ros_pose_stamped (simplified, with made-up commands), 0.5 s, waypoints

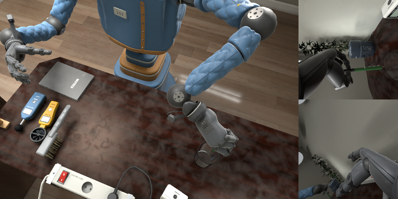R 579 -148 1055, -5 100 4, 97 4 24, 96, tips 17 -13 122, 29 106 124, 6 107 125, -18 107 121. L 576 516 972, -27 79 -56, -84 -48 -27, 0, tips 18 -34 107, 25 -54 109, 6 -44 67, -13 -42 60. Camera 881 339 1613, -48 -15 -87, -35 93 3
right_pose: {position: {x: 0.5785, y: -0.1483, z: 1.0554}, orientation: {x: -0.412, y: -0.558, z: -0.556, w: 0.458}}
right_gripper: {position: 0.0960}
right_thumb: {thumb_x: 0.0168, thumb_y: -0.0127, thumb_z: 0.1219}
right_index: {index_x: 0.0291, index_y: 0.1059, index_z: 0.1235}
right_middle: {middle_x: 0.0056, middle_y: 0.1070, middle_z: 0.1246}
right_ring: {ring_x: -0.0180, ring_y: 0.1068, ring_z: 0.1211}
left_pose: {position: {x: 0.5764, y: 0.5156, z: 0.9717}, orientation: {x: -0.792, y: 0.387, z: 0.333, w: 0.333}}
left_gripper: {position: 0.0000}
left_thumb: {thumb_x: 0.0177, thumb_y: -0.0339, thumb_z: 0.1073}
left_index: {index_x: 0.0245, index_y: -0.0535, index_z: 0.1087}
left_middle: {middle_x: 0.0056, middle_y: -0.0440, middle_z: 0.0672}
left_ring: {ring_x: -0.0134, ring_y: -0.0416, ring_z: 0.0598}

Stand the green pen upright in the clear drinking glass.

right_pose: {position: {x: 0.5786, y: -0.1484, z: 1.0553}, orientation: {x: -0.412, y: -0.558, z: -0.556, w: 0.458}}
left_pose: {position: {x: 0.5745, y: 0.5209, z: 0.9081}, orientation: {x: -0.794, y: 0.386, z: 0.330, w: 0.334}}
left_thumb: {thumb_x: 0.0182, thumb_y: -0.0365, thumb_z: 0.1060}
left_index: {index_x: 0.0246, index_y: -0.0511, index_z: 0.1070}
left_middle: {middle_x: 0.0056, middle_y: -0.0440, middle_z: 0.0674}
left_ring: {ring_x: -0.0134, ring_y: -0.0416, ring_z: 0.0599}
